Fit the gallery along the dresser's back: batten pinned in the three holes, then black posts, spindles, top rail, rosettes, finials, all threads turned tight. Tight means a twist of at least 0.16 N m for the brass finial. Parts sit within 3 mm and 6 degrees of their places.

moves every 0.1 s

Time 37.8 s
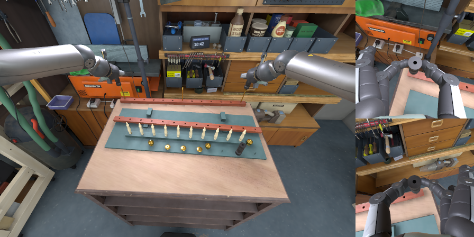C548 R595612421519562576597499476020t500480644i523587641m500518646r477578645e612548298 L417613428488563576599501514019t500520645i523420645m500483646r477416643e394538308 E503548

R501500501 L501504507
hold
hold
hold
R500499498
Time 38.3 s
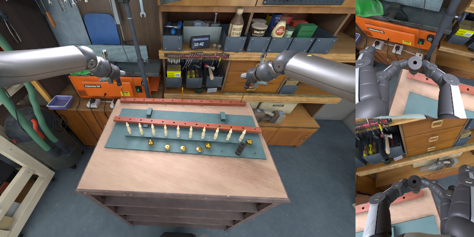C548 R595612421519562576597499476020t500480644i523587641m500518646r477578645e611549298 L417614429488563577599501515019t500520645i523420645m500483646r477416643e396539310 E503548

hold
L502499498
hold
L501498498
hold
hold
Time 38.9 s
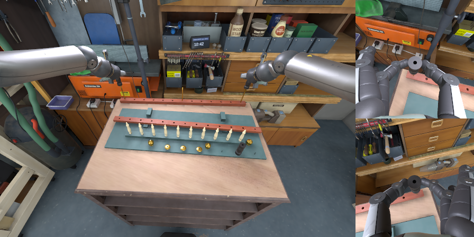C548 R595613421519562576597499476020t500480644i523587641m500518646r477578645e611549298 L417614429488563577599501515019t500520645i523420645m500483646r477416643e396539310 E503548

hold
R500500499499500500500 L501500498500500499500
R500501499499499500500 L502502498499500499500
R500502499499499500500 L501502498499500499500
R501502498 L501502499
R500502498 L500502499
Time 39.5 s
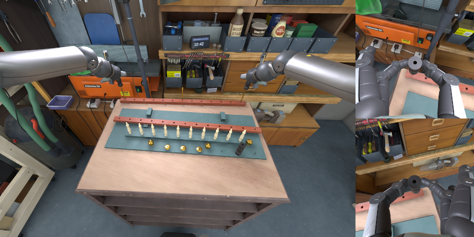C548 R595614421518563575597499477020t500480644i523587641m500518646r477578645e611549299 L418615429489564576599500515019t500520645i523420645m500483646r477416643e396540310 E503548

R500503498 L500503498
R500505499 L500505498
R500505499 L500506498
R500503498
hold
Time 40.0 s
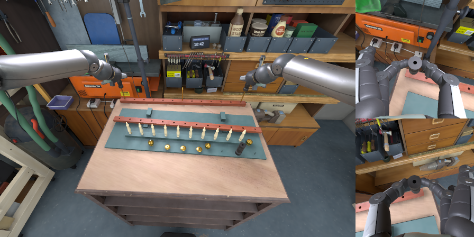C548 R595616421519563575597499477020t500480644i523587641m500518646r477578645e611550299 L418618429489564576599500515019t500520645i523420645m500483646r477416643e396541310 E503548

hold
hold
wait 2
R501498498 L500499498
hold
R501498498
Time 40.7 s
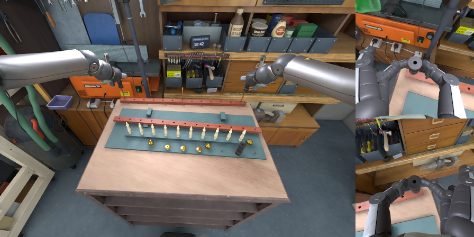C548 R596616421519563575597499477020t500480644i523587641m500518646r477578645e611550298 L418618429489564576599500514019t500520645i523420645m500483646r477416643e396541310 E503548

Lt500486494m500519493
hold
R500500498 L500500498
R500508498 L500508498
R500518498 L500518499
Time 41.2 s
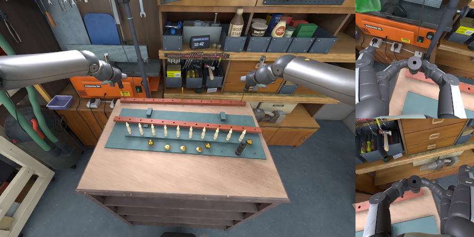C548 R596618421519563575597499477020t500480644i523587641m500518646r477578645e611551299 L418619429489564576599500515019t500519645i523420645m500482647r477416643e396542311 E503548

R500528499 L500527499
R500533500 L500533499
R500534499 L500534499
R500531498 L500532498
R500523498500500500500 L500524497
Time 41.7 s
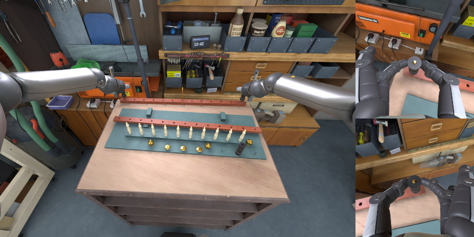C548 R596635421519563575597499477020t500480644i523587641m500518646r477578645e608559300 L418636429489564576599500515019t500519644i523420645m500482647r477416643e399552313 E503548

R500514498 L500514498
R500506497 L500506498
hold
hold
hold
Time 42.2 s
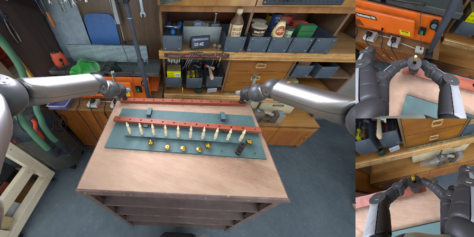C548 R596639421519563575597499477020t500480644i523587641m500518646r477578645e607562301 L418640429489564576599500515019t500519644i523420645m500482647r477416643e400554314 E503548

R500499499t500509497m500485494 Lt500490497m500515495r500496498
Rt500503499m500495498 Lt500497499m500505499r500499499
Rt500499500m500501500 Lt500501500m500499500r500501500
hold
Rt500499500 Lt500501500r500500501
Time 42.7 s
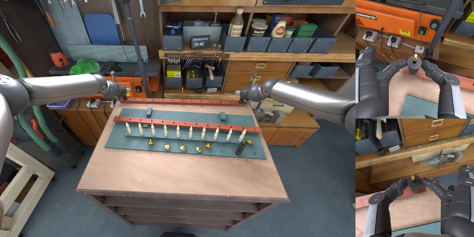C548 R596639421519563575597499477023t500478644i523587641m500520647r477578645e607562301 L418641429489564576599500515023t500521645i523420645m500480647r477417643e400554314 E503548

Rt500499500m500501500 Lm500500499r500498499
Rt500497500m500503500 Lt500503500i500496498m500497500r500496498
Rt500493500i500505497m500508500r500508496 Lt500507500i500490494m500493500r500492495
Rt500491500i500508494m500508500r500514492 Lt500510500i500487492m500491500r500488492
Rt500494500i500508494r500516491 Lt500507500i500487491m500494500r500488491
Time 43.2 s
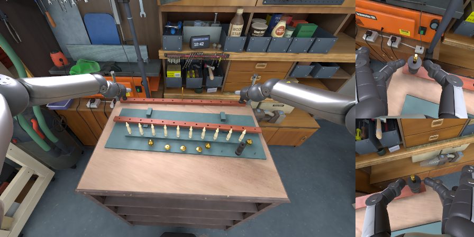C548 R596639421519563575597499477038t500471645i523592637m500527647r477587640e607562301 L418641429489564576599500515037t500528645i523410639m500473647r477407637e400554314 E503548

Ri500508494m500503500r500513491 Li500487491
Ri500508493r500511492 Li500490493r500493494
Ri500506495r500504496 Li500494495
Ri500503497r500507494
R499498497i500504496r500504496
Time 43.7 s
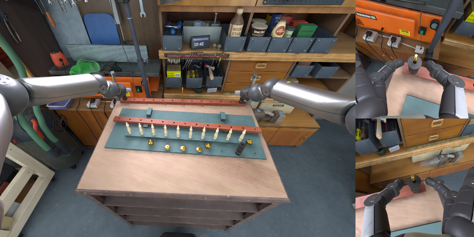C548 R596639421519563575597499477041t500470645i523600632m500529647r477599632e607561301 L418640429489564576599500515041t500530645i523398630m500471647r477398630e400554314 E503548

R498493492 L500498498i500499499r500499499
R498486487i500503498r500503498 L500497497
R497473482 L500496495
R495466477i500503497 L500495495
R492473468 L501494494
